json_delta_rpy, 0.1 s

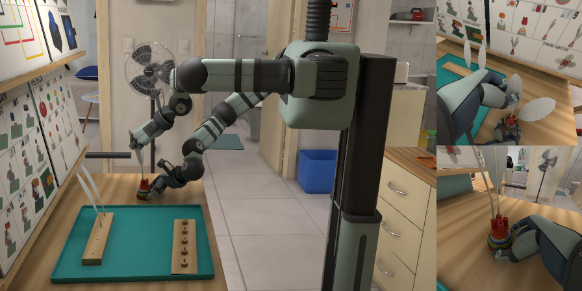R 530 -112 812, 70 12 -71, 16 -99 -1, 30, tips 14 10 105, 14 66 106, 5 38 52, -8 36 47. L 565 -82 989, 41 -62 -66, -61 -73 30, 0, tips 13 -33 104, 21 -42 106, 6 -43 105, -8 -36 46. Base. Camera 325 1257 1364, -1 -96 -27, -100 0 4

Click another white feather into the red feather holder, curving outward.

{"right": {"grip": 0.19}, "left": {"position": {"x": 0.2, "y": 0.4, "z": -1.8}}}
